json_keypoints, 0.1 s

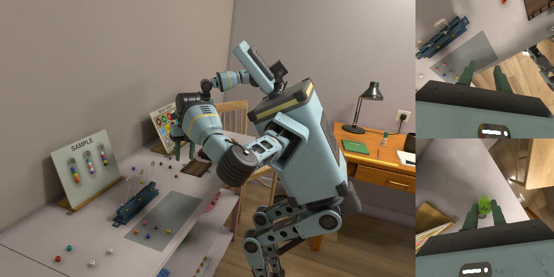R 610 -327 75, 1 -1 -100, -44 -90 1, 28. L 381 419 180, 0 0 -100, -70 -71 0, 42. Base. Camera -43 1348 677, 32 -87 -38, -92 -37 8
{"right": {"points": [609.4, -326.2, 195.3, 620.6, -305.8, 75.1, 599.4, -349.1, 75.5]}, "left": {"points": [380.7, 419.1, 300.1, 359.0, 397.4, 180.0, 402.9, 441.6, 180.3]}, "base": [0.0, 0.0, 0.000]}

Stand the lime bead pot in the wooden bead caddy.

{"right": {"points": [589.2, -299.9, 237.3, 595.7, -281.0, 117.1, 584.5, -321.0, 117.4]}, "left": {"points": [380.4, 419.2, 300.2, 358.8, 397.5, 180.0, 402.7, 441.7, 180.3]}}
